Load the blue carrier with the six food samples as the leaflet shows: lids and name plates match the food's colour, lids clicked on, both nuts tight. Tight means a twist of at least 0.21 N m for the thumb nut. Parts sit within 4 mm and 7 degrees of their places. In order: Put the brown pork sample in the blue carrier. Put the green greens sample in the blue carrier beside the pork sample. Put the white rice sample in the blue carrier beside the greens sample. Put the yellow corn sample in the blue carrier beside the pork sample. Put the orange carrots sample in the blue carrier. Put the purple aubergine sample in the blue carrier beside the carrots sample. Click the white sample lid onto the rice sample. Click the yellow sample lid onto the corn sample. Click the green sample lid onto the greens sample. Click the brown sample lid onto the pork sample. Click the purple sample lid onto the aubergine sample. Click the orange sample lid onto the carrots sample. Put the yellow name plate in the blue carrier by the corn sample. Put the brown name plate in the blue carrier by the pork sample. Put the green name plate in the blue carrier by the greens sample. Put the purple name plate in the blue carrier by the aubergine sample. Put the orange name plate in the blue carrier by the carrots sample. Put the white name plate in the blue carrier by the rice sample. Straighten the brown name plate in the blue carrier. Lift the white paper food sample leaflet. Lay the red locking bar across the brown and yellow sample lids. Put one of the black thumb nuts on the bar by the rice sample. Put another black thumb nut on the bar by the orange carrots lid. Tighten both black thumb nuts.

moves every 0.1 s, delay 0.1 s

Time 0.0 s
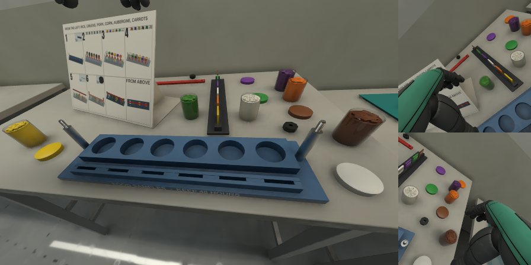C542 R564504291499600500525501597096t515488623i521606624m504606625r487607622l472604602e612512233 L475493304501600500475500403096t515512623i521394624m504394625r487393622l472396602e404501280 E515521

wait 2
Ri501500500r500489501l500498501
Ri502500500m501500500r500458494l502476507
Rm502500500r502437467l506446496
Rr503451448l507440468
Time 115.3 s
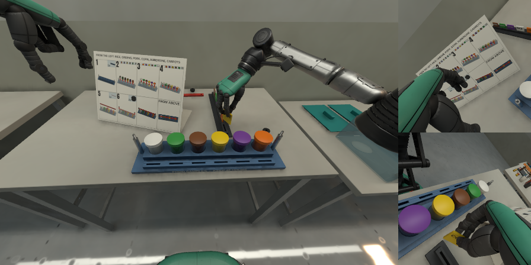C544 R525567342500600500418500442000t515539624i525553626m506554625r490540560l479540555e586532290 L428526326500600501477501403070t514496624i523411625m506411625r490460566l479461560e380535256 E498534

R490487450499463500500r500501497l500501498e499495500
R489496449499463500500e499500500
R490508451499464500500e497503502
R491519456499464499500r499501499l500501498e496499502
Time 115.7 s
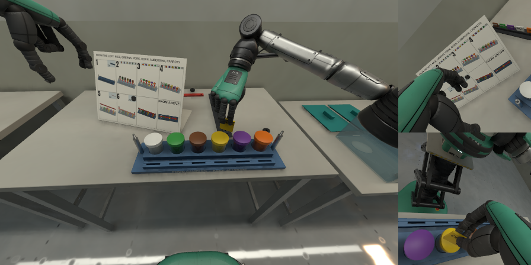C544 R521563324500600501453501412000t515539624i525553626m506554625r490541558l479540553e586531290 L428526326500600501477501403070t514496624i523411625m506411625r490460566l479461560e380535256 E498534

R493528469499467499500e493495503
R496530482499472500500e490493504
R498521492499484500500r500501499e494496502
R500508497499494500500e497498501
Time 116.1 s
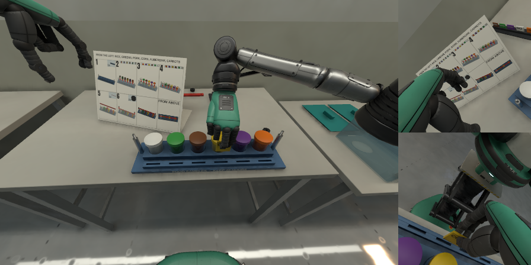C544 R519573311501600501497501400000t515539624i525553626m506554625r490542557l478541551e584529291 L428526326500600501477501403070t514496624i523411625m506411625r490460566l479461560e380535256 E498534

hold
R500500500
R500502500
R500514500497503500500
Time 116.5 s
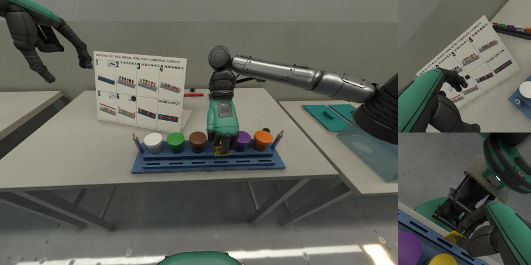C544 R519575310501600500503500400000t515539624i525553626m506554625r490542556l478541551e583529292 L428526326500600501477501403070t514496624i523411625m506411625r490460566l479461560e380535256 E498534

R501526500494506500500
R501525501
R501516501
R500509499
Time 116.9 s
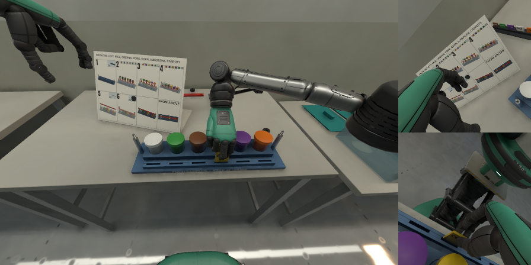C544 R519583310500600494497494400000t515539624i525553626m506554625r490542556l478541551e583534292 L428526326500600501477501403070t514496624i523411625m506411625r490460566l479461560e380535256 E498534

R500507498501500500500
R500507499
R501507500502500500500e502499499
R501505500e502498499
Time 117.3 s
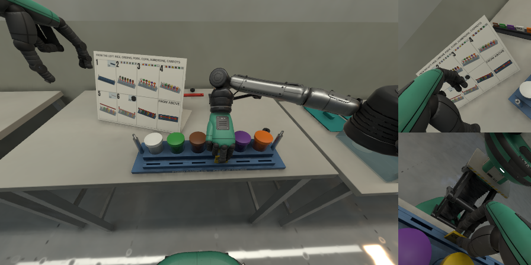C544 R519587310501600495497495400000t515539624i525553626m506554625r490542556l478541551e584535292 L428526326500600501477501403070t514496624i523411625m506411625r490460566l479461560e380535256 E498534

hold
hold
R500500500t501509497i498495498m500496498
R500499500t499500500i500499500m500499500
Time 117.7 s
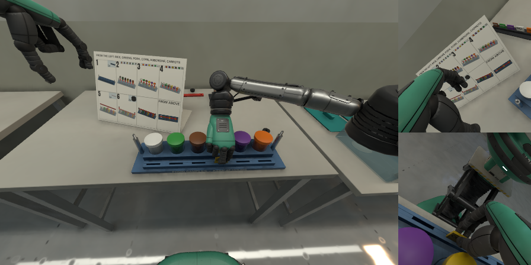C544 R519588310501600497497497400000t515539624i525553626m506554625r490542556l478541551e584535292 L428526326500600501477501403070t514496624i523411625m506411625r490460566l479461560e380535256 E498534

Rt500499500i500501500m500501500
Rt500499500i500502500m500502500
Rt500499500i500503500m500503500
Rt500498500i500503500m500503500
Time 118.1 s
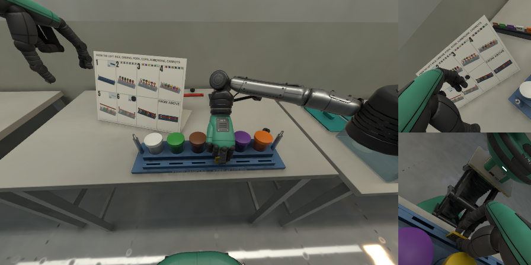C544 R519587310501600497497497400004t514536625i524555626m506556626r490542556l478541551e584535292 L428526326500600501477501403070t514496624i523411625m506411625r490460566l479461560e380535256 E498534

Rt500495500i500506500m500504500r500500503l500500502
R500497500t501497500r500499504l500499503
R500486500r500497504l501498506
R501473500500502500500i499501500r500499505
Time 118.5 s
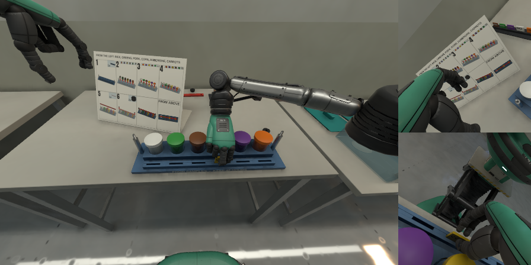C544 R519587310501600496497496400012t515533625i524560626m506560626r490542559l478541553e584535292 L428526326500600501477501403070t514496624i523411625m506411625r490460566l479461560e380535256 E498534

R506468504500507500500t500495500i499504500m500505500r500500504l500500503
R514472509500514500500r500501503l500500502e514487493
R527479519500523500500r500500502l500500502e524490487
R539485527500531500500r500500502e531495482
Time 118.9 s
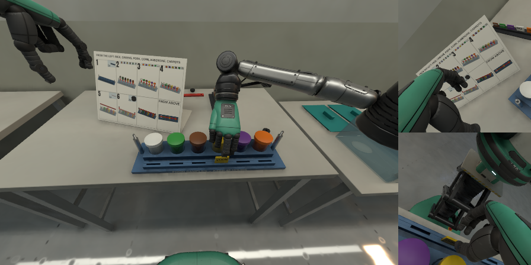C544 R522576312500600497487497401019t515529625i524564626m506564626r490541564l478540558e587531290 L428526326500600501477501403070t514496624i523411625m506411625r490460566l479461560e380535256 E498534

R545491532500535500500e532498480
R546494532501536500500e530499479
R545496532501535500500e526500480
R545496532501535500500e522501482
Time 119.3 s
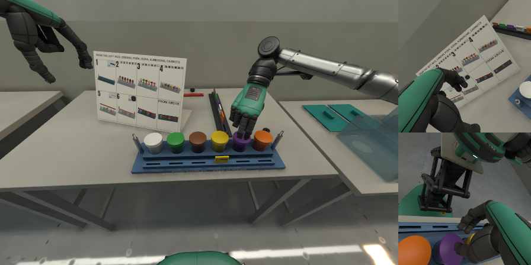C544 R539571324498600497443497418022t515528625i524565626m506565626r490541566l478540559e599529282 L428526326500600501477501403070t514496624i523411625m506411625r490460566l479461560e380535256 E498534

R545499532500535499500e518500483
R545499533501535499500
R545501532501535499500
R545503532501535499500
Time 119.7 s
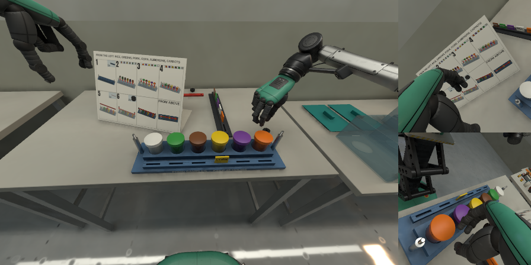C544 R560570340498600499408498462022t515528625i524565626m506565626r490541566l478540559e608530274 L428526326500600501477501403070t514496624i523411625m506411625r490460566l479461560e380535256 E498534

R545504532501536499500
R544505532501535499500
R538509528501531499500e505500495
R530511522501525499500
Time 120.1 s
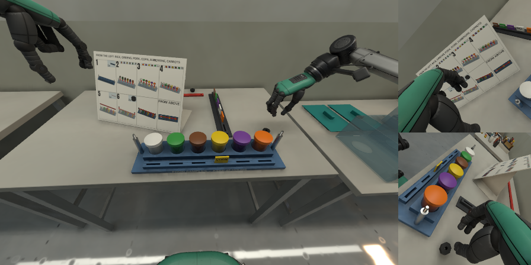C544 R579572353498600500401498512022t515528625i524565626m506565626r490541566l478540559e611531272 L428526326500600501477501403070t514496624i523411625m506411625r490460566l479461560e380535256 E498534

R516507512501515499500
R505502504
hold
R499500500
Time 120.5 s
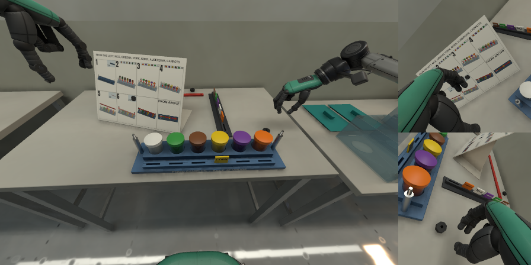C544 R585575357499600500405499530022t515528625i524565626m506565626r490541566l478540559e612531270 L428526326500600501477501403070t514496624i523411625m506411625r490460566l479461560e380535256 E498534

hold
B502500503
B507499507
B514497513
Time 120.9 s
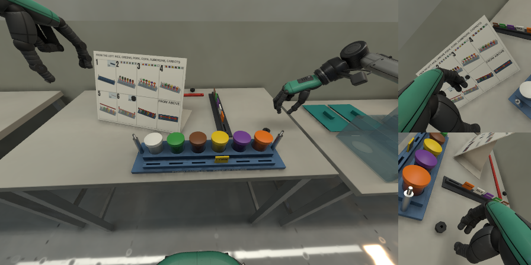C544 R585575358499600501404499530022t515528625i524565626m506565626r490541566l478540559e611531272 L428525326500600501477501403070t514496624i523411625m506411625r490460566l479461560e380535257 E498534

B520497518
B525496523
B529496527
B533495531
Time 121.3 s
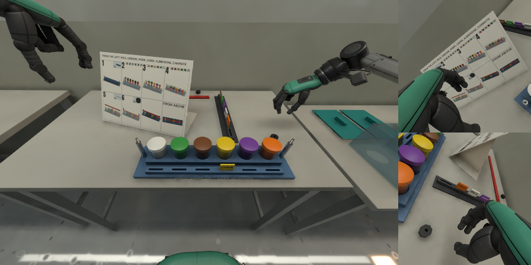C544 R585575358499600501404499530022t515528625i524565626m506565626r490541566l478540559e612531271 L428526326500600501477501403070t514496624i523411625m506411625r490460566l479461560e380535256 E498534

B536495534
B538494536
B540495537
B540495537
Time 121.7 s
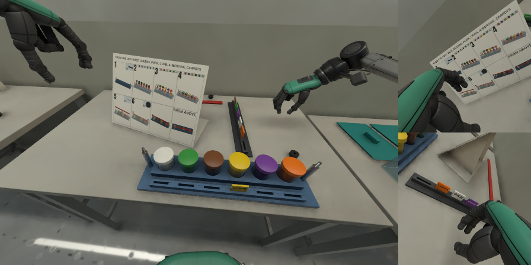C544 R585575357499600501404499529022t515528625i524565626m506565626r490541566l478540559e611531274 L428526326500600501477501403070t514496624i523411625m506411625r490460566l479461560e380535257 E498534

B539495537
B537494535
B535495533
B532495529
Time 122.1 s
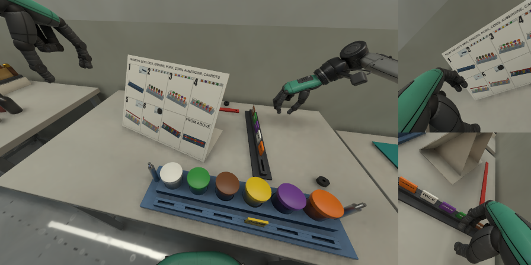C544 R585575357499600501404499529022t515528625i524565626m506565626r490541566l478540559e611531274 L428526326500600501477501403070t514496624i523411625m506411625r490460566l479461560e380535256 E498534

B528496525
B523496521
B517498517
B511498511
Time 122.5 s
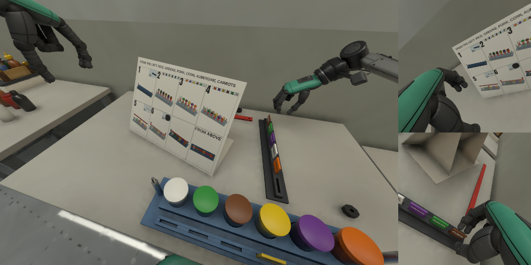C544 R585575357499600500404499529022t515528625i524565626m506565626r490541566l478540559e612531270 L428526326500600500477500403070t514496624i523411625m506411625r490460566l479461560e380534255 E498535

B506499505
hold
hold
hold
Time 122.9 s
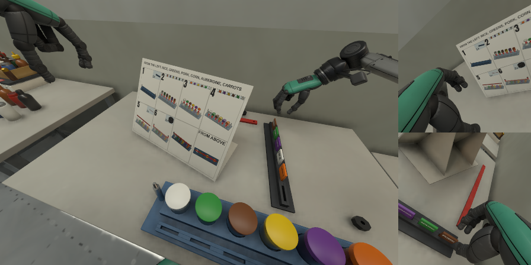C544 R585575357499600501404499529022t515528625i524565626m506565626r490541566l478540559e612531271 L428526326500600501477501403070t514496624i523411625m506411625r490460566l479461560e380535256 E498534

hold
hold
R496506501
R492513502
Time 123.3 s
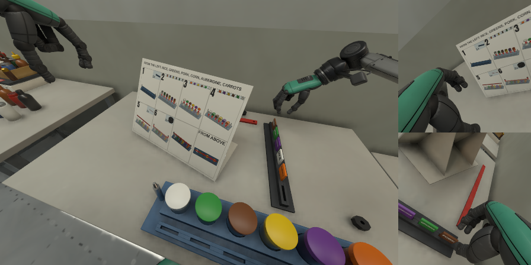C544 R585575358499600501404499530022t515528625i524565626m506565626r490541566l478540559e612531271 L428526326500600501477501403070t514496624i523411625m506411625r490460566l479461560e380535256 E498534

R492521502499499500500
R495525502
R497524501
R499519500t500504500i500495500m500496500
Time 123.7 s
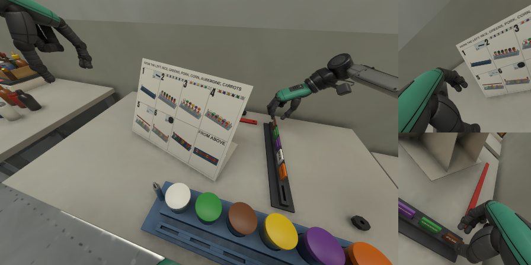C544 R582585358499600500404499529022t515528625i524565626m506565626r490541566l478540559e610534272 L428526326500600501477501403070t514496624i523411625m506411625r490460566l479461560e380535256 E498534

R500512500t500504499i500497499m500498499
R500507500t501509498i500495498m500496498r500500499l501500499
R500503500t500505500i500494500m500495500r500500501l501499500
R500502500i500497501m500496501
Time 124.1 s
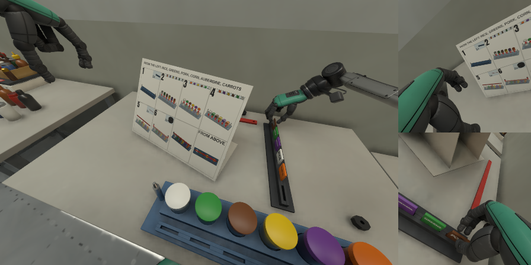C544 R582589359499600500404499529011t516535624i524560625m506561624r490541565l479540559e610536272 L428526326500600501477501403070t514496624i523411625m506411625r490460566l479461560e380535256 E498534

Rt499501501i500496501m500496501l500500501
Rt500504500i500494500m500495500
Rt500505500i500493500m500494500
R500497499t500503500i500496499m500494500
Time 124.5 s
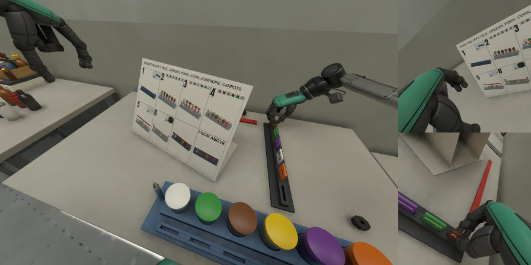C544 R582589359499600500404499529003t515537625i524555626m506556626r490541566l479539560e610536272 L428526326500600501477501403070t514496624i523411625m506411625r490460566l479461560e380535256 E498534

R500485499500499500500t501506498i499496498m500498498r500500499
R500471499500497500500t501513495i498494497m500497497r500500497l500500497
R496458495500491500500t502519492i498491496m500494495e496483504
R492452490500485499500r500500497l501500497
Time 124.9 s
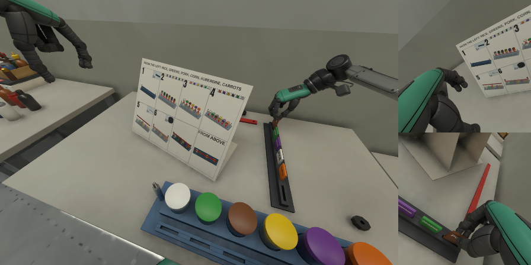C544 R582582358499600500403499526001t515538624i524553626m506555625r490541565l479539558e610534272 L428526326500600501477501403070t514496624i523411625m506411625r490460566l479461560e380535256 E498534

R486451483500482499500i498490497m499492496r500500497l501501498
R480456476500481500500t502517494r500500497l501501498
R476462470499481500500r500500497l500500498
R474467466499481500500r500500497l500500498
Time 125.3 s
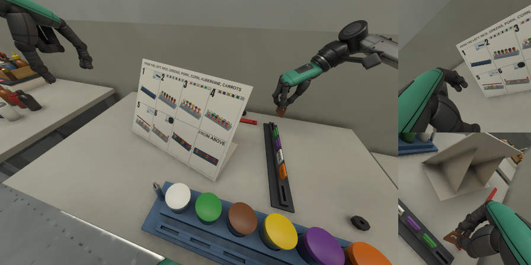C544 R575563350500600501400500500000t515539624i525552626m506555625r490541561l479540555e609528273 L428526326500600501477501403070t514496624i523411625m506411625r490460566l479461560e380535256 E498534

R471472463499481500500e505490492
R469476461499481500500t503517493r500501497l500501498
R467481459499481500500
R466484458499481500500
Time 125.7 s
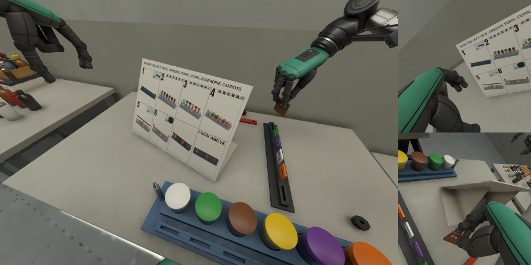C544 R563551335500600500404500473000t515539624i525552626m506555625r490541558l479541553e611524270 L428526326500600501477501403070t514496624i523411625m506411625r490460566l479461560e380535256 E498534

R466487458499481501500i496491496r500501499l500501499
R466490458499481501500e501495498
R465493457499481500500
R465494457499481500500t504517494r499501499
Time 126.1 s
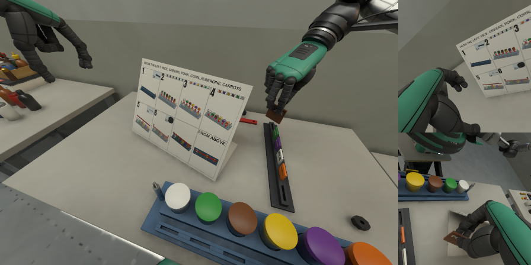C544 R547546315501600500416501446000t514539624i523553626m506554625r490542557l478542551e612522268 L428526326500600501477501403070t514496624i523411625m506411625r490460566l479461560e380535256 E498534

R465497457499481501500
R465499457499481501500
R465502456499481500500e491494510
R465505456499481500500
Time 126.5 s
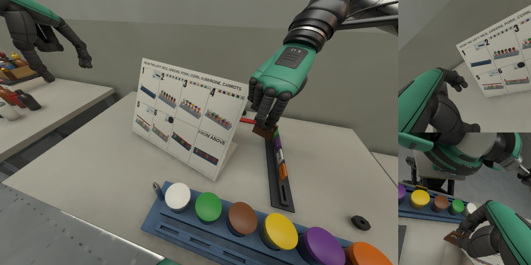C544 R533545298501600500434501425000t515539624i523553626m506554625r490543556l478542551e609520271 L428525326500600501477501403070t514496624i523411625m506411625r490460566l479461560e380535256 E498534

R465508457499481501500
R465510457499481501500
R466513458499481500500e477497520
R467517458499481500500e474497521
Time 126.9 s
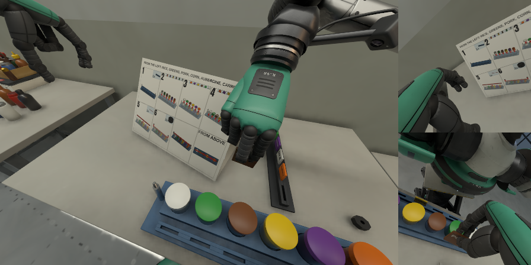C544 R519550280501600500457501410000t515539624i523553626m506554625r490543556l478542551e602519279 L428526326500600501477501403070t514496624i523411625m506411625r490460566l479461560e380535256 E498534

R468522460499481501500e471501522
R470527462499481501500e467505523
R473533467499481501500e466508522
R477539472499481501500e466511520
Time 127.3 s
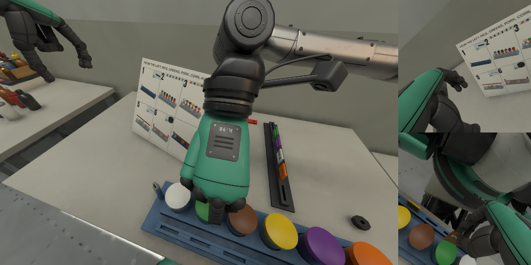C544 R506561265502600500483500401000t515539624i523553626m506554625r490543556l478542551e588520288 L428526326500600501477501403070t514496624i523411625m506411625r490460566l479461560e380535256 E498534

R485540481499483501500e471516516
R492536489500486501500e479517511
R497522496500492501500e490510505
hold
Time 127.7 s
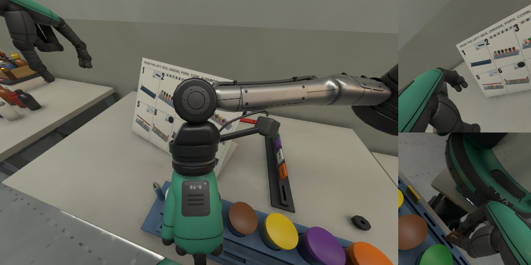C544 R502575260501600500503499400000t515539624i523553626m506554625r490543556l478542551e579526293 L428526326500600501477501403070t514496624i523411625m506411625r490460566l479461560e380535256 E498534

hold
hold
B500500499
B500500491
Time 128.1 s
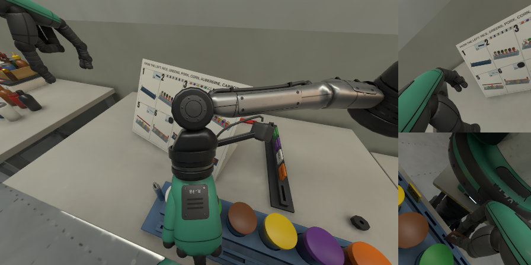C544 R502575260501600500503500400000t515539624i523553626m506554625r490543556l478542551e579526293 L428526326500600501477501403070t514496624i523411625m506411625r490460566l479461560e380535256 E498534

B498500476
B497501459
B496501445
B495501435
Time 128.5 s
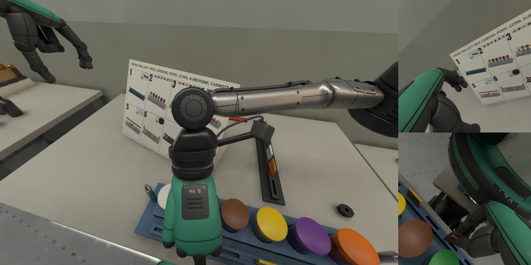C544 R502575260501600500503500400000t515539624i523553626m506554625r490543556l478542551e578526295 L428526326500600501477501403070t514496624i523411625m506411625r490460566l479461560e379535254 E498534

R500500500 B495501431
B495501433
B496501440
B496501452
